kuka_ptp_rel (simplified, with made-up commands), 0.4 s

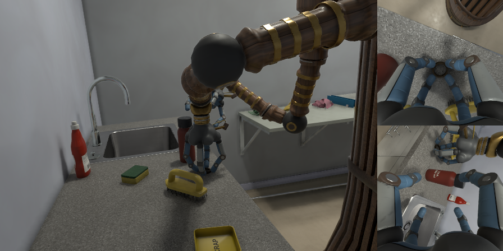R joints 89 13 -55 120 75 -106 -11, 554 -324 161, 43 73 -53, 80 -3 60, 127, tips 0 -74 179, 73 0 179, 0 73 179, -73 0 179. L joints 16 79 -109 102 -105 74 -102, 556 -69 19, 0 0 -100, -98 20 0, 43, tips 0 32 178, 30 0 178, 0 -31 178, -31 0 178. Torso joints 458. Camera 555 894 453, 5 -96 -26, -100 -3 -7

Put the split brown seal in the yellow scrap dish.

R: PTP_REL {A1 0.06, A2 -0.12, A3 -0.03, A4 -0.07, A5 -0.12, A6 -0.03, A7 -0.17}
L: PTP_REL {A1 0.54, A2 0.72, A3 1.64, A4 1.24, A5 0.87, A6 1.65, A7 0.09}
L: GRIP(41.6)
L: SET_index({index_x 1.3, index_y 0.0, index_z 1.1})
SET_torso({t1 1.1})
